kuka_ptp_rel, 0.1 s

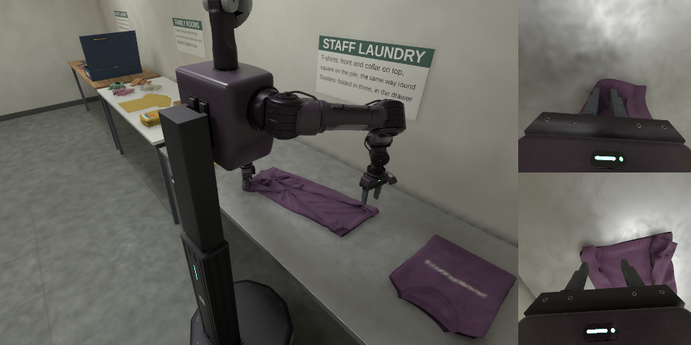R joints 84 31 -124 67 -53 9 51, 546 -262 911, 0 0 -100, -98 18 0, 60. L joints 44 61 -98 103 -43 -31 90, 289 270 822, 0 0 -100, 51 86 0, 19. Torso joints 903. Base. Camera -429 -747 1693, 52 66 -54, 77 -64 -4

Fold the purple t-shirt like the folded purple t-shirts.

L: PTP_REL {A1 -0.14, A2 0.01, A3 -0.06, A4 -0.19, A5 0.26, A6 0.10, A7 -0.21}
L: GRIP(16.5)
